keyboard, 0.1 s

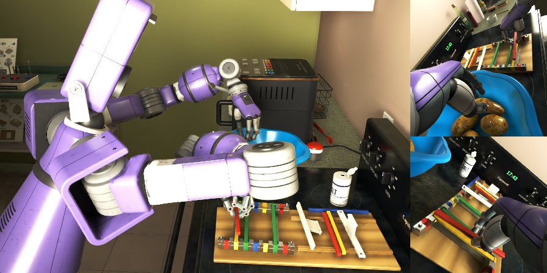R 85 619 872, 6 100 1, 100 -6 0, 5, tips 15 36 124, 23 56 126, 6 56 126, -10 43 56. L 128 523 1154, 0 100 0, -57 0 82, 17, tips 15 -31 125, 24 -63 126, 6 -63 126, -10 -40 66. Base. Camera 693, 0 41 91, 100 0 0

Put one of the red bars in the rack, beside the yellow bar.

R> a3 f2 w2 e1 x5
